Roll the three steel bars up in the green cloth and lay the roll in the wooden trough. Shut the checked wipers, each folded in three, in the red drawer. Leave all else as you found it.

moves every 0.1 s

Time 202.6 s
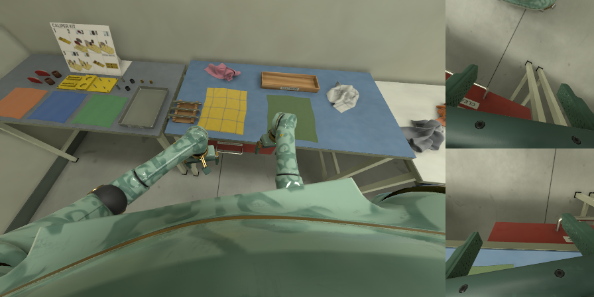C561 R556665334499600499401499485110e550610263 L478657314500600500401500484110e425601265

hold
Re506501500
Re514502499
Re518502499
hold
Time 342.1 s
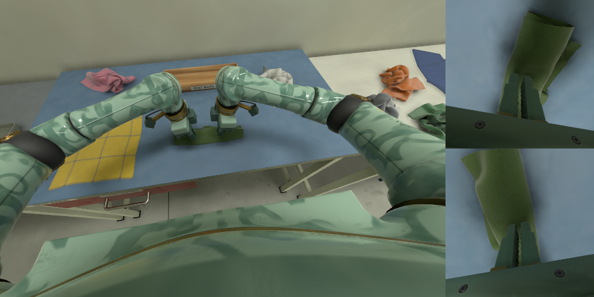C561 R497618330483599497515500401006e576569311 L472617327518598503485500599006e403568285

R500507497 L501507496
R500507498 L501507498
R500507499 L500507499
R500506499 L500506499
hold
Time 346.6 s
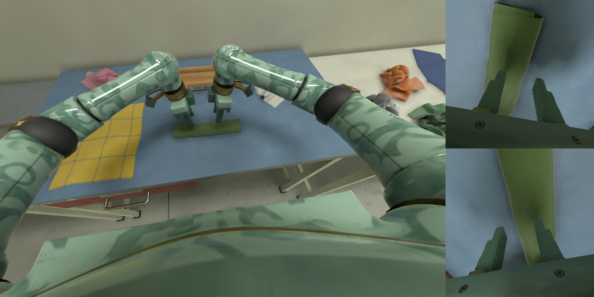C561 R495615347483598497515500401039e568565314 L470614344517599503485500599038e410564290

R501493493500500500516 L500493494500500500517
R502494492 L501494492
R502495492500500500517 L502495492500500500516
R501496492 L502496492
R501496493500500500516 L501496493500500500517
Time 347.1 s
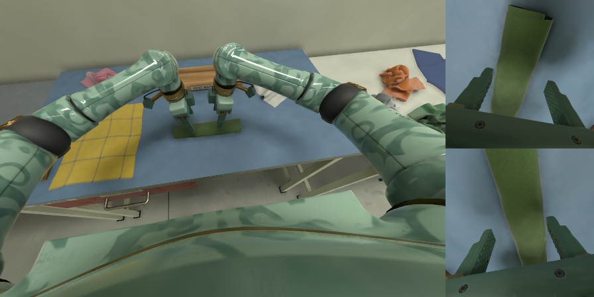C561 R495612343483598498515500401072e570564314 L470611340517599503485500599071e408563290

R501497495 L501497495
R500498496 L501498496
hold
hold
hold
R500503500 L500503499
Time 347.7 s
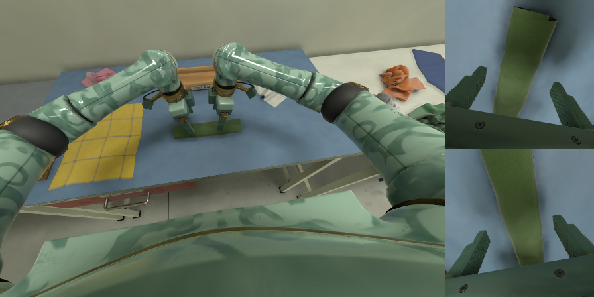C561 R495611342483598498515500401088e571564314 L471611339517599503485500599088e407562289

R500508499 L500508499500500500497
R500512499 L500512499
R500515499500500500497 L500515499
R500517499 L500517499
R501517500 L501517499
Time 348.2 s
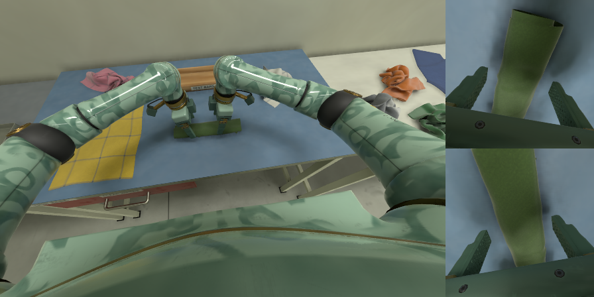C561 R495618342483598497515500401085e571568313 L470618338517599503484500599085e408566288

R501516500 L501516499
R500514499e498511495 L500515499
R500511499 L500511499
R500506500 L500507499
R500503499
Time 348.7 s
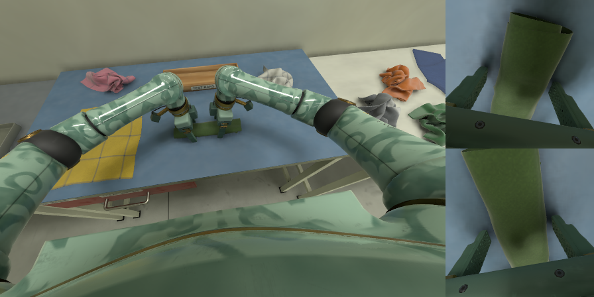C561 R496625342483598497515500401085e570572311 L471625338517599503485500599085e409570287

hold
hold
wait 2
R500499500500500500495 L500499499500500500495
hold
L500500500
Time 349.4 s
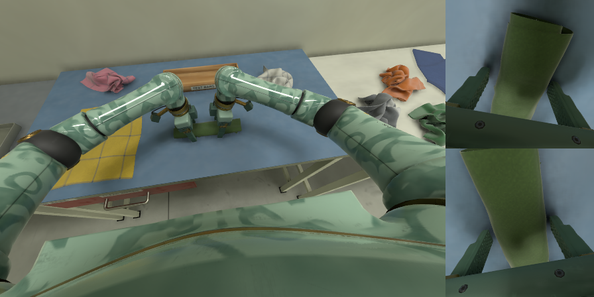C561 R496625342483598497515500401080e570572311 L471625338517599503485500599080e409570286

hold
hold
R500500499500500500496 L500499499500500500496
hold
hold
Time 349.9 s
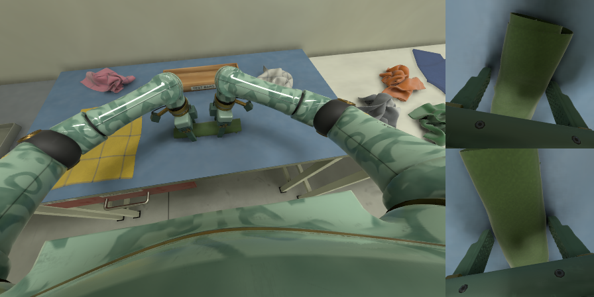C561 R496625342483598497515500401076e570572311 L471625338517599503485500599076e409570286

R500499500500500500496 L500500500500500500496
hold
hold
R500500499500500500496 L501499499500500500496
hold
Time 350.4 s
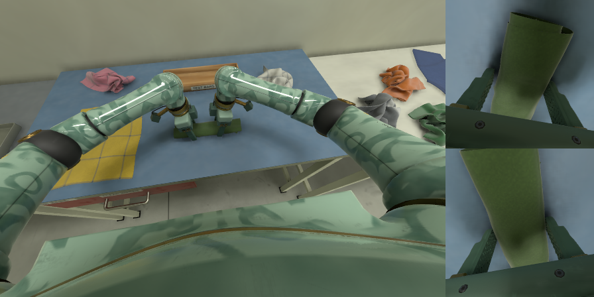C561 R495625342483598497515500401068e570572311 L471625338517599503484500599068e409570287

hold
R500499500 L500500500
R500499500500500500496 L500500500500500500496
hold
hold
hold
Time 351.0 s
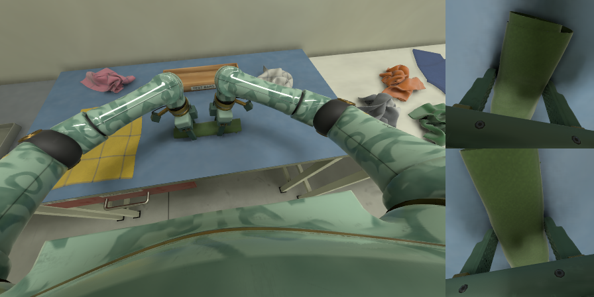C561 R495625342483598497515500401064e570572311 L471625338517599503485500599064e409570287

R500500500500500500496 L500499499500500500496
hold
hold
R500499499 L500500500
hold
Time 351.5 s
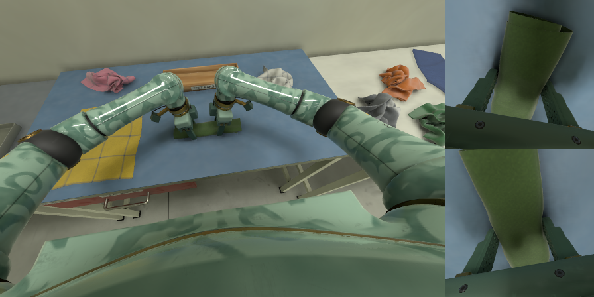C561 R495625342483598497515500401060e570572311 L471625338517599503484500599060e409570287

hold
hold
hold
hold
hold
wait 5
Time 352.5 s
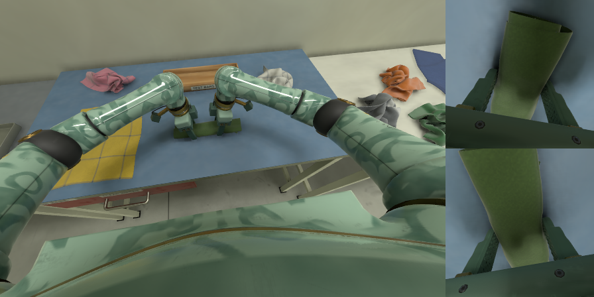C561 R495625342483598497515500401060e570572311 L471625338517599503485500599060e409570287

hold
hold
hold
hold
hold
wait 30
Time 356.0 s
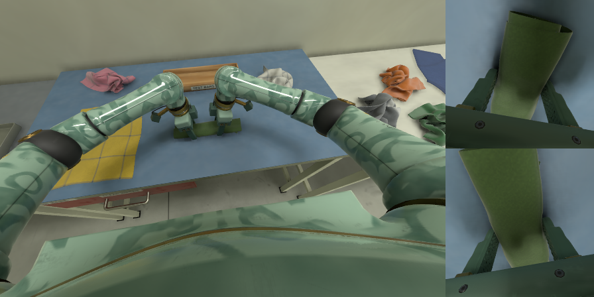C561 R495625342483598497515500401060e570572311 L471625338517599503485500599060e409570287

R500500500500500500496 L500499499500500500496
hold
hold
L500500500
hold
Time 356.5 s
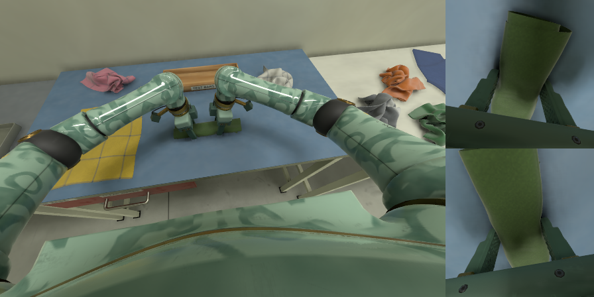C561 R495625342483598497515500401056e570572311 L471625338517599502485500599056e409570287

hold
hold
hold
hold
hold
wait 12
